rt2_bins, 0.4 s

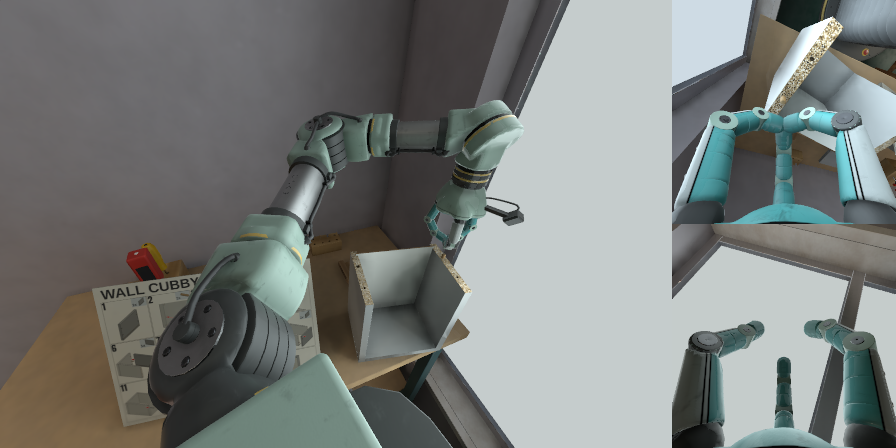R 399 -301 764, 50 -43 -75, 61 79 -5, 50, tips 0 -33 147, 29 17 147, -28 16 147. L 489 262 1086, 1 1 -100, -79 -62 -1, 0, tips 0 7 130, 5 -4 131, -6 -3 131. Base. Head 57 36. Camera 73 73 1419, 44 68 -59, 84 -55 0

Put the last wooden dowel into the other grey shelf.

0 128 128 128 128 128 128 165 128 128 128 128 128 128 128 128 128 117 193 132 128 114 158 219 128 133 130 135 124 131 121 124 132 128 128 128 128 128
